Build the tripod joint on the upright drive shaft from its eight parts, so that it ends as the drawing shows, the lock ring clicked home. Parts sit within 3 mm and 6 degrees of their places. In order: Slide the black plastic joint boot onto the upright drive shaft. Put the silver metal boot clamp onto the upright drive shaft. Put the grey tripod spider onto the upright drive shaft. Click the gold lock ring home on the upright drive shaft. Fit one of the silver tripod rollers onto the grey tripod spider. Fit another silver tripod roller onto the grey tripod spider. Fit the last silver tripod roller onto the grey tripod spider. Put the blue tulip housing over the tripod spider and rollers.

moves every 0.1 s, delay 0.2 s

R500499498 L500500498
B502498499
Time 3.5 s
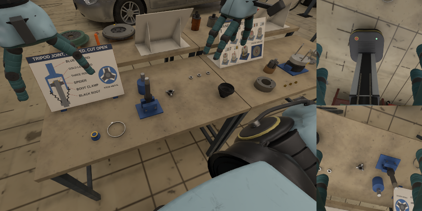C549 R551551356500600500422500438112t519434631i519566631m481566631r481434631e596510295 L447547313500600500578500562112t519566631i519434631m481434631r481566631e423506241 E462549

B507491496
B514482492
L501500503 B521474488
B527466485
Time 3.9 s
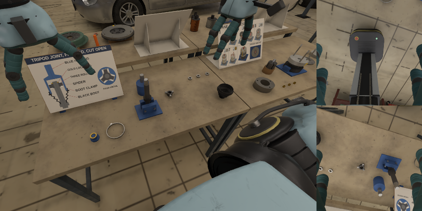C549 R552551356500600500422500438112t519434631i519566631m481566631r481434631e596510296 L447547313500600500578500562112t519566631i519434631m481434631r481566631e423506242 E462549

B532459482
B536454480
B538451479
B540450478
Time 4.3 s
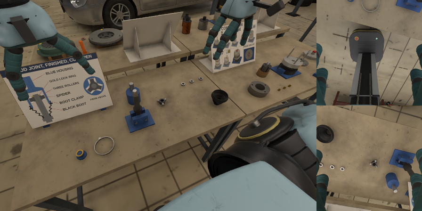C549 R552551356500600500422500438112t519434631i519566631m481566631r481434631e596510296 L447547313500600500578500562112t519566631i519434631m481434631r481566631e423506242 E462549

B540449477
B539450477
B537453479
B534457481
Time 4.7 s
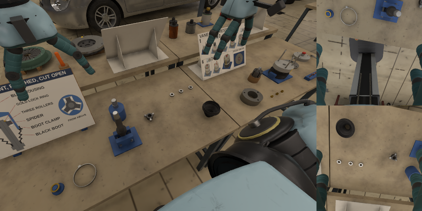C549 R552551356500600500422500438112t519434631i519566631m481566631r481434631e595510292 L447547313500600500578500562112t519566631i519434631m481434631r481566631e422506237 E462549

B529463484
B524470487
B518478490
B511487494
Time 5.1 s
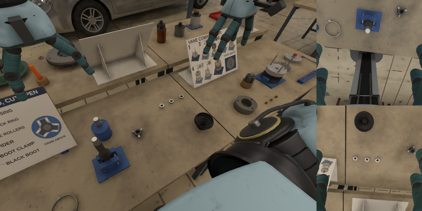C549 R551552355500600499422500438112t519434631i519566631m481566631r481434631e595510291 L447547312500600499578500562112t519566631i519434631m481434631r481566631e421506237 E462549

B504495498
hold
hold
hold
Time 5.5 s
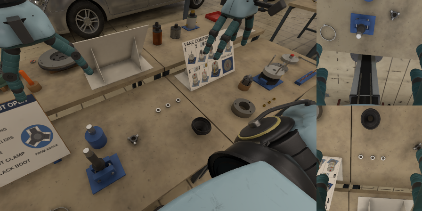C549 R551551355500600499422500438112t519434631i519566631m481566631r481434631e596510293 L447547312500600499578500562112t519566631i519434631m481434631r481566631e422506239 E462549

hold
hold
hold
hold
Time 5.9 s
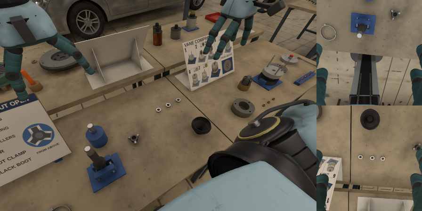C549 R551551356500600499422500438112t519434631i519566631m481566631r481434631e596510295 L447547313500600499578500562112t519566631i519434631m481434631r481566631e423506242 E462549

hold
E510502
R500500499 L500500499 E535507
E568514
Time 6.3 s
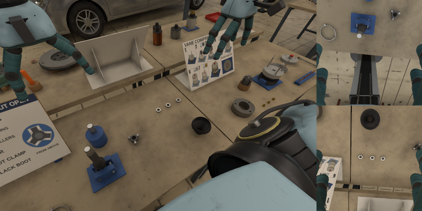C549 R552551356500600500421500438112t519434631i519566631m481566631r481434631e596510295 L447547313500600500578500562112t519566631i519434631m481434631r481566631e423506242 E462549

E594519
E604521
E594519
E565514
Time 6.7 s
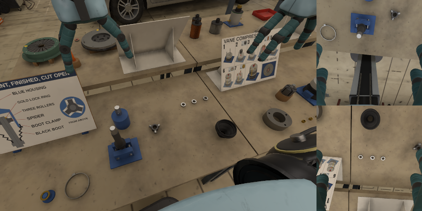C552 R579551342500600500409500458112t519434631i519566631m481566631r481434631e608509272 L468546324500600499591500542112t519566631i519434631m481434631r481566631e427505260 E476552

hold
hold
hold
hold
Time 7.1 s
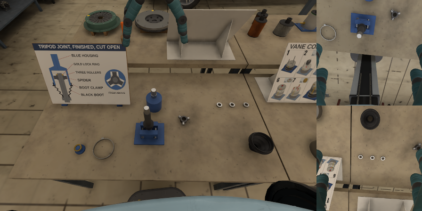C556 R611549311500600500400500490112t519434631i519566631m481566631r481434631e615508236 L500545332500600500600500510112t519566631i519434631m481434631r481566631e441504285 E495556

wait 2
R508500505504503498500t500502500i500498500m500498500r500502500
R519502513510506496500t500505500i500495500m500495500r500505500
R537504525519511493500
R552506535526514489500t500502501i500496501m500496501r500504501e505510492
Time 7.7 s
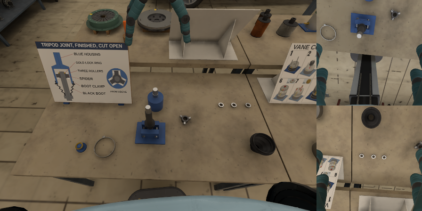C556 R612549311500600501400500492112t519435631i519565631m481565631r481435631e616508235 L501545332500600500600500509112t519566631i519434631m481434631r481566631e441504285 E496556

R564504542532516486500t500512502i500482503m500482503r500518503e505511491
R570500547537516484500t500505501i500492502m500492502r500508502e506511492
R570493550540514482500t500513502i500481503m500481503r500519503e507513493
R567487552543510480500t500494498i500508497m500508497r500492497e508514497
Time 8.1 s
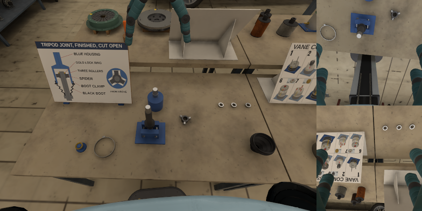C556 R632551326515594531401512512094t519444633i519554633m481554633r481446633e617511233 L501545332500600500600500509112t519566631i519434631m481434631r481566631e441504285 E496556

R557480555545504478500i500510497m500510497r500490497e508515501
R544473557546498476500e510518506
R519469558545489475500e515529511
R494468558543481474500e520548516
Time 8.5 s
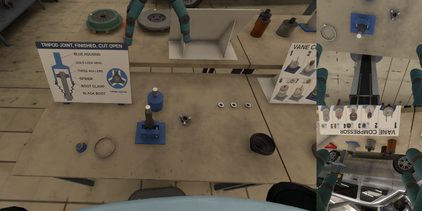C556 R656546346538562569408522532098t519442632i519556632m481556632r481444632e620516232 L501545332500600500600500509112t519566631i519434631m481434631r481566631e441504285 E496556

R466471554537473474500e521561520
R444476549531467474500
R426482542524464474500
R415491535517463475500
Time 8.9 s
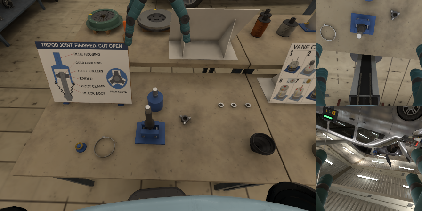C556 R654535366530511595409535524104t519440631i519560631m481560631r481440631e626530237 L501545332500600500600500509112t519566631i519434631m481434631r481566631e441504285 E496556

R410500526511462476500
R409507517506462476500
R411518507502462476500
R415528499498463475500
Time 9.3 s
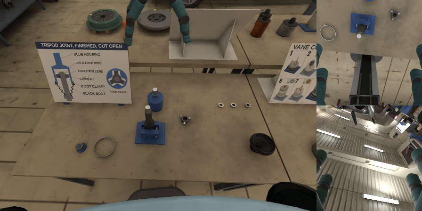C556 R624533378485489598419558494104t519440631i519560631m481560631r481440631e628545246 L501545332500600500600500509112t519566631i519434631m481434631r481566631e441504285 E496556

R420540492493463473500
R427548486488464470500
R439557479483465467500
R452563474480467464500
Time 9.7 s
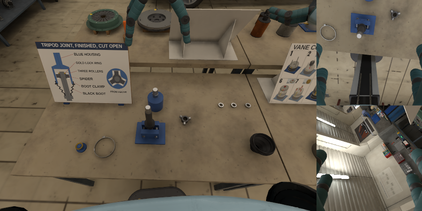C556 R595544378443503582450578463104t519440631i519560631m481560631r481440631e628547255 L501545332500600500600500509112t519566631i519434631m481434631r481566631e441504285 E496556

R471565470476471461500
R488564467474476459500
R510558465472482456500
R527550465472487454500e491493523 Le502502501
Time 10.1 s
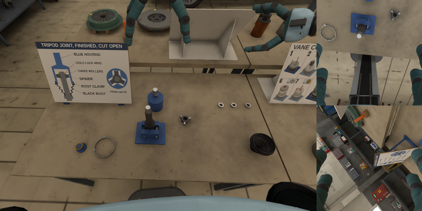C556 R579567368428548551504575435104t519440631i519560631m481560631r481440631e626549263 L501545332500600500600500509112t519566631i519434631m481434631r481566631e441504285 E496556

R544537465472492453500
R554526466474497454500
R554521463478501459500
R547523460483503466500
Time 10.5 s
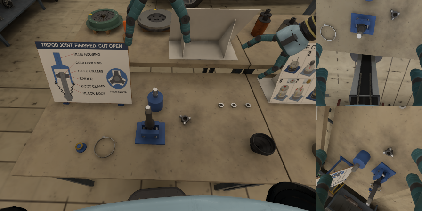C556 R587583357455586522543543421104t519440631i519560631m481560631r481440631e623547270 L501545332500600500600500509112t519566631i519434631m481434631r481566631e441504285 E496556

R533533454489502477500
R520543449494501487500
R511551445497500494500
R506554444
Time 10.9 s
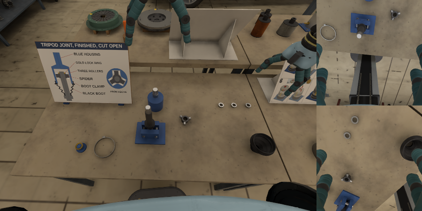C556 R606595341497600502552503415104t519440631i519560631m481560631r481440631e624547267 L501545332500600499600500509112t519566631i519434631m481434631r481566631e441504285 E496556

R504555444
R503555445
R503554446e502498461
R503550450e501498467
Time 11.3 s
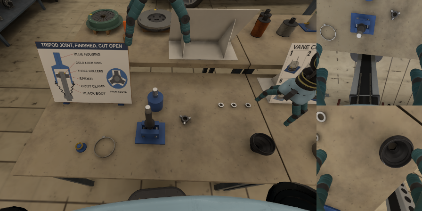C556 R609612325500600501552500415104t519440631i519560631m481560631r481440631e628548251 L501545332500600499600500509112t519566631i519434631m481434631r481566631e441504285 E496556

R502540459e499499476
R501528471
R500515483
hold
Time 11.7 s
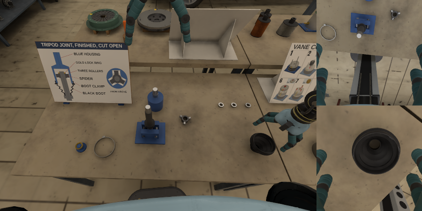C556 R611631307500600500552500415104t519440631i519560631m481560631r481440631e629547238 L501545332500600500600500509112t519566631i519434631m481434631r481566631e441504286 E496556

hold
hold
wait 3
R499499498
hold
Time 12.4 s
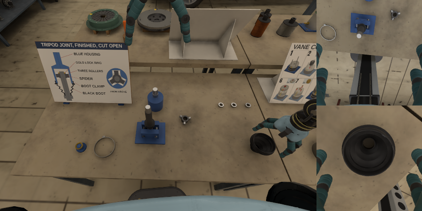C556 R611634304500600500552500415104t519440631i519560631m481560631r481440631e628547236 L501545332500600500600500509112t519566631i519434631m481434631r481566631e441504285 E496556

hold
R499499499
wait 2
R499503500t500505500i500495500m500495500r500505500
R498508500
R498514500t500505500i500495500m500495500r500505500
R498519500t500505500i500495500m500495500r500505500
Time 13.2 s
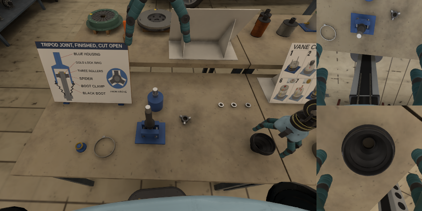C556 R611634304500600500552500415102t519441631i519559631m481559631r481441631e628547236 L501545332500600500600500509112t519566631i519434631m481434631r481566631e441504285 E496556

R499520499t500508501i500488502m500488502r500512502
R499518499t500502500i500498500m500498500r500502500
R499513499t500509501i500486501m500486501r500514501
R499507499t500498500i500503499m500503499r500497499
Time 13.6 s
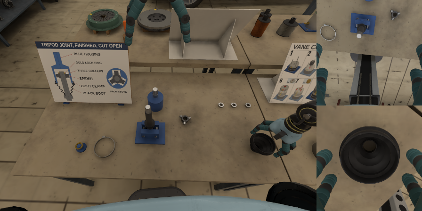C556 R611640304500600500552500415088t519448631i519552631m481552631r481448631e629547240 L501545332500600500600500509112t519566631i519434631m481434631r481566631e441504285 E496556

R499503499
Rt500495499i500506499m500506499r500494499
hold
Rm500502500
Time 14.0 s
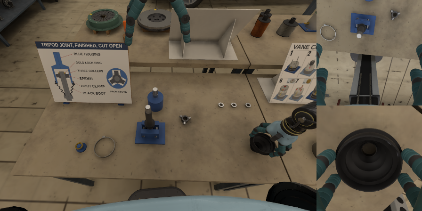C556 R611644304500600500552500415083t519450632i519549632m481549632r481451632e629548242 L501545332500600500600500509112t519566631i519434631m481434631r481566631e441504285 E496556

hold
Rt500506500i500494500m500494500r500506500
Rt500513500i500488500m500488500r500512500
Ri500488500r500512500
Rt500501500i500499500m500499500r500501500
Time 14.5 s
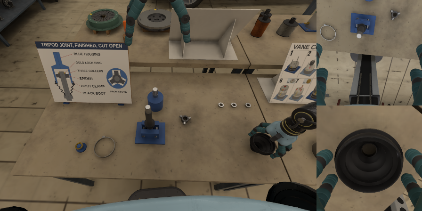C556 R611644304500600500552500415087t519448631i519551631m481552631r481448631e629548242 L501545332500600500600500509112t519566631i519434631m481434631r481566631e441504285 E496556

Rt500510500i500483500m500483500r500515500
Rt500522499i500466496m500465496r500532496
R499498499t500531495i500453489m500453489r500545489 L498501498
R499495499i500455489m500455489 L493505497
R497490500 L485511495
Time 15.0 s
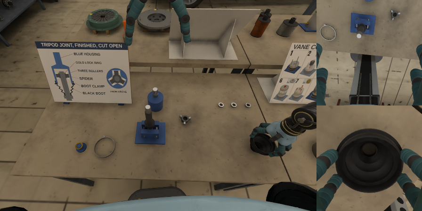C556 R611644304500600500552500415074t519455631i519545631m481545632r481455631e629548242 L501545332500600500600500509112t519566631i519434631m481434631r481566631e441504285 E496556

R488482503i500455489m500455489r500543490 L472521492
R477475507 L461530489
R461469513 L453537487
R449466518 L449541485e450509491
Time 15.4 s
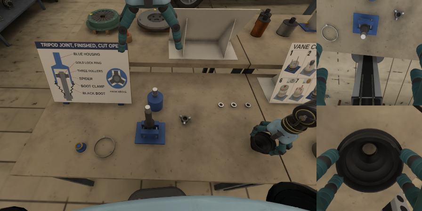C556 R609641304500600500552500415073t520456631i519545631m481545632r481456631e628548241 L496549331500600500600500509112t519566631i519434631m481434631r481566631e435504285 E496556

R440466522500501500500 L448543485e451511488
R436466523 L448543485
R434466521 L449543485
R434465519 L449542485
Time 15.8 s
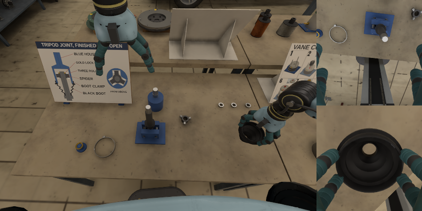C556 R594630310500600500552500414072t520456631i519545631m481545632r481456631e629549247 L480563326500600500600500509112t519566631i519434631m481434631r481566631e417508282 E496556

R433464517e484500557 L448542485
R433464514 L448542485
R432463511 L450541486e465522477
R432463508 L454538487
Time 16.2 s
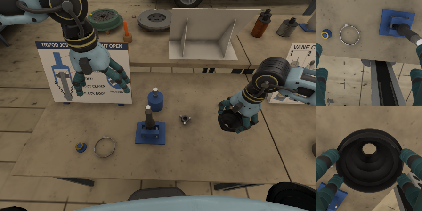C556 R568616318500600500551500414072t520456631i519545631m481545632r481456631e625551265 L460580321500600500600500509112t519566631i519434631m481434631r481566631e401515275 E496556

R432463506 L463530489
R432463504 L474522491
R432464503 L486512495
R432464503
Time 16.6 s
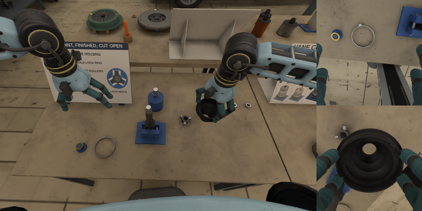C556 R544603321501600500551500414072t520456631i519545631m481545632r481456631e615548285 L445593317500600500600500509112t519566631i519434631m481434631r481566631e390523267 E496556

R431465502
R431466501 L500499498
R432469500 L500499498
R436473500e439482519
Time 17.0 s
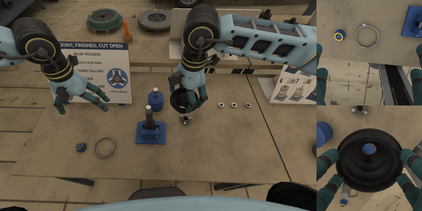C556 R520591323501600500551499414072t520456631i519545631m481545632r481456631e596543301 L443595316500600499600500509112t519566631i519434631m481434631r481566631e387525265 E496556

R449479499
R464485499
R481492499
hold
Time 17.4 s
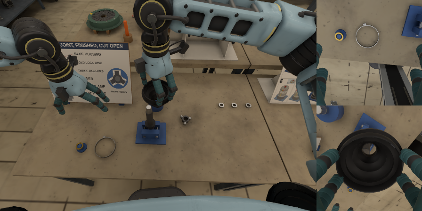C556 R499582323501600500551499414072t520456631i519545631m481545632r481456631e575537309 L443595316500600499600500509112t519566631i519434631m481434631r481566631e388525265 E496556

hold
Ri501455489m501455489r501543490
Ri501455489m501455489r501543490
Ri501455489m501455489r501543490
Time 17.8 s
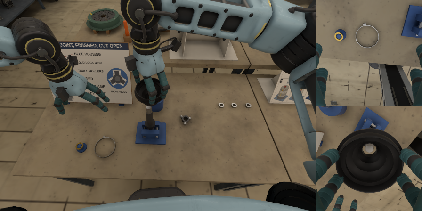C556 R495581323500600500551500414072t520456631i519545631m481545632r481456631e570536310 L443595316500600500600500509112t519566631i519434631m481434631r481566631e388525265 E496556

Ri501455489m501455489r501543490
R502499499i501455489m501455489r501543490
R503500499i502455489m502455489r502543490 L501499498
Ri502455489m502455489r502543490
Ri502455489m502455489r502543490
Ri502455489m502455489r502543490 L501499499
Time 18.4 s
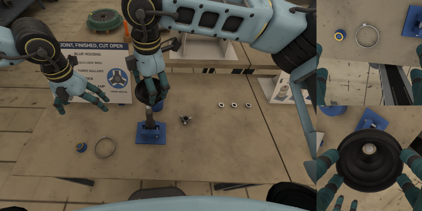C556 R496581323500600500551500414072t520456631i519545631m481545632r481456631e570536310 L443595316500600499600500509112t519566631i519434631m481434631r481566631e387525265 E496556

Ri502455489m502455489r502543490
Ri502455489m502455489r502543490
R500500499i502455489m502455489r502543490
R499502498i502455489m502455489r502543490
R496506496i502455489m502455489r502543490
R494511495i502455489m502455489r502543490
R494515495i502455489m502455489r502543490
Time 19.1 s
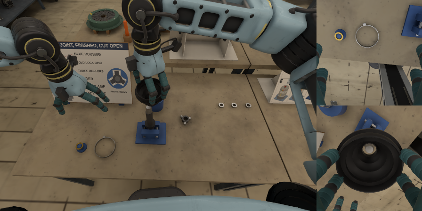C556 R495581323500600500551500414072t520456631i519545631m481545632r481456631e570536310 L443595316500600499600500509112t519566631i519434631m481434631r481566631e387525265 E496556

R496519496i502455489m502455489r502543490 L501499499
R499522497500500500500i502455489m502455489r502543490
R500525498i502455489m502455489r502543490
R501529499i502455489m502455489r502543490
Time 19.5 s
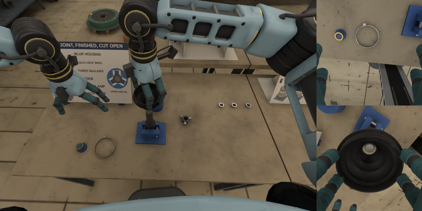C556 R493586321500600500551500414072t520456631i519545631m481545632r481456631e569539310 L443595316500600499600500509112t519566631i519434631m481434631r481566631e388525265 E496556

R501533499i502455489m502455489r502543490
R501540499t498529496i502455489m502455489r502543490
R501546499i502455489m502455489r502543490
R502545499i502455489m502455489r502543490
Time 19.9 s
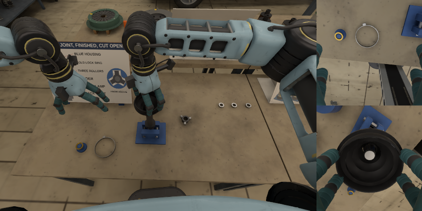C556 R493597321501600500551500414072t520456631i519545631m481545632r481456631e569543311 L443595316500600500600500509112t519566631i519434631m481434631r481566631e387525265 E496556

R502537499i502455489m502455489r502543490
R501525499i502455489m502455489r502543490
R501515499i502455489m502455490r502543490
R501507499i502455489m502455489r502543490
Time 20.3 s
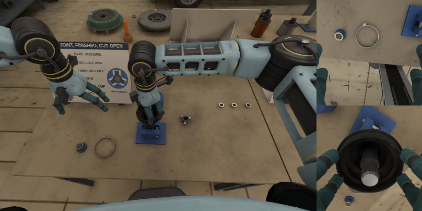C556 R493611321501600500551499414073t519456631i519545631m481545632r481456631e568550311 L443595316500600500600500509112t519566631i519434631m481434631r481566631e388525265 E496556

Ri502455489m502455489r502543490
Ri502455489m502455489r502543490
Ri502455489m502455489r502543490
Ri502455489m502455489r502543490
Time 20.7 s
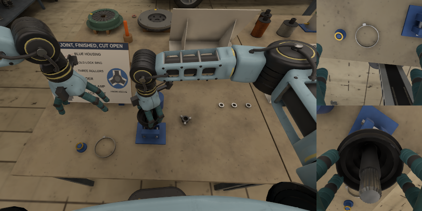C556 R493616321500600500551500414073t519456631i519545631m481545631r481456631e568552311 L443595316500600500600500509112t519566631i519434631m481434631r481566631e387525265 E496556

Ri502455489m503455489r503543490
Rt499515499i501476498m501476498r501523498 L501504498t500495500i500505500m500505500r500495500
R501499499t500501500i500501500m500501500r500501500 L501512496
R501496499t500498500i500502500m500502500r500498500 L500527493t500495500i500505500m500505500r500495500e496516503
R502490499t500496500i500504500m500504500r500496500 L499543490t500499500i500501500m500501500r500499500e495524505
R506484502500498500500t500489500i500509500m500509500r500489500 L499556487t500492502i500513503m500513503r500487503e493532505
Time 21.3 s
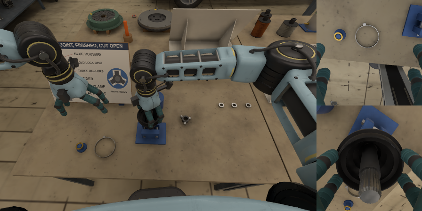C556 R493616321500600500551500414074t519455631i519546631m481547631r481456631e568552311 L443597315500600499600500509109t519562631i519437631m481437631r481563631e387525265 E496556

R514479508500495500500t500485500i500514500m500514500r500485500 L499565485501501500500t500499500i500501500m500501500r500499500e496533507
R526483516500491500500t500490500i500509500m500509500r500489500 L499569484t500492501i500513502m500513502r500487502e496537506
R540492524500485500500t500496500i500504499m500503499r500495499 L499570483501501499500t500503499i500496499m500496499r500504499e498535506
R549506527500480500500t500501500 L500568484t500495501i500508501m500508501r500492501e499539505
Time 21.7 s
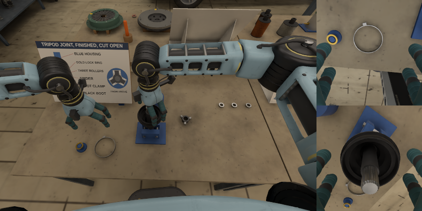C556 R496610323500600500554500416098t519442631i519557632m481558632r481444632e571550311 L442618311500600499600501509097t519557632i519444633m481444633r481556633e386535267 E496556

R553521527500477500500i500499500r500501500 L500566484t500504499i500494498m500494498r500506498
R551534523500475500500 L499557486
R547544518500475500500 L499543489501501500500e503527502
R543552512501475499500 L499527493e501520499
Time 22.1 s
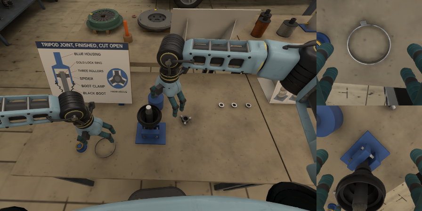C556 R510612332500600500570500429101t519442631i519558631m481558631r481442631e582550308 L441639307500600499600500508091t519555632i519448633m481448633r481553633e385548269 E496556

R539557507501474499500 L500514496
R534559504501475500500
R530558502501477500500
R525551502501481500500
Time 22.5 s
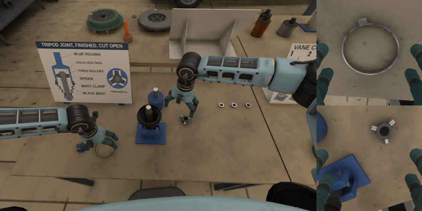C556 R527632338500600500590500457100t519442631i519558631m481558631r481442631e591556303 L441652304500600500600500507101t519559631i519442631m481442631r481558631e386555270 E496556

R518539501501486500500
R511525501501492500500
R505512500501496500500
hold
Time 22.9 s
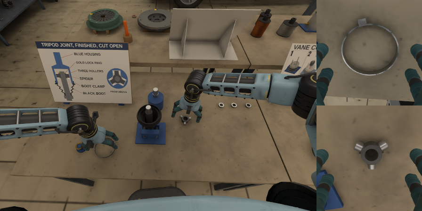C556 R535649339500600500598500478100t519442631i519558631m481558631r481442631e594563301 L441652304500600500600500507101t519559631i519442631m481442631r481558631e386556269 E496556

hold
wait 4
R499499499
hold
hold
